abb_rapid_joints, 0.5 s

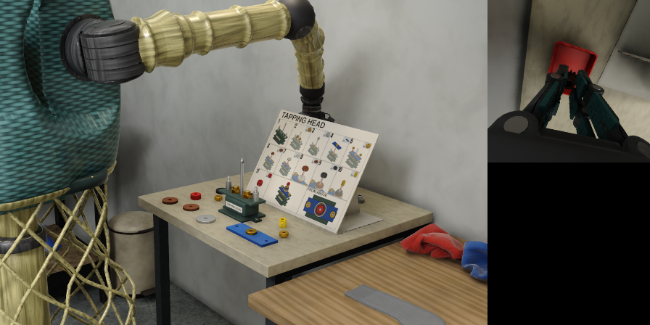R joints 99 12 41 62 -55 -55 -47, 936 -105 98, 1 0 -100, -99 15 -1, 14. Torso joints 829. Base. Camera -811 -1478 708, 69 67 -28, 70 -72 1
MoveAbsJ [99.4,12.5,41.0,62.3,-55.3,-55.3,-46.9], vmax, fine, tool0;
g_MoveTo 14.3;
Set_torso [828.8];
Set_base [0.0,0.0,0.0];

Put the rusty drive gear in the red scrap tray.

MoveAbsJ [96.8,11.6,40.3,60.2,-55.1,-53.9,-47.5], vmax, fine, tool0;
g_MoveTo 0.0;
